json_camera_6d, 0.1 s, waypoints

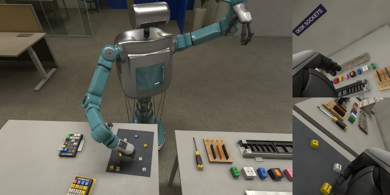R -96 307 816, -1 73 68, 98 16 -16, 10, tips 15 30 124, 16 65 125, 7 44 74. L 422 -286 737, -1 73 68, -35 -64 69, 96, tips 15 12 123, 21 -106 124, 4 -106 125. Base. Camera 819, 0 -73 -68
{"right": {"position": [-0.096, 0.307, 0.816], "rotation": [0.222, -0.662, 0.716, 0.975, 0.157, -0.157], "gripper": 0.010, "thumb": [0.015, 0.030, 0.124], "index": [0.016, 0.065, 0.125], "middle": [0.007, 0.044, 0.074]}, "left": {"position": [0.422, -0.286, 0.737], "rotation": [-0.937, 0.233, -0.260, -0.349, -0.639, 0.685], "gripper": 0.096, "thumb": [0.015, 0.012, 0.123], "index": [0.021, -0.106, 0.124], "middle": [0.004, -0.106, 0.125]}, "base": [0.000, 0.000, 0.000]}

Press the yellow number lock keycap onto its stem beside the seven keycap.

{"right": {"position": [-0.091, 0.312, 0.831], "rotation": [0.225, -0.661, 0.716, 0.974, 0.160, -0.159], "gripper": 0.010, "thumb": [0.016, 0.030, 0.124], "index": [0.015, 0.065, 0.125], "middle": [0.006, 0.043, 0.074]}, "left": {"position": [0.422, -0.285, 0.738], "rotation": [-0.937, 0.234, -0.258, -0.349, -0.638, 0.686], "gripper": 0.096, "thumb": [0.015, 0.012, 0.123], "index": [0.021, -0.106, 0.124], "middle": [0.004, -0.106, 0.125]}, "base": [0.000, 0.000, 0.000]}
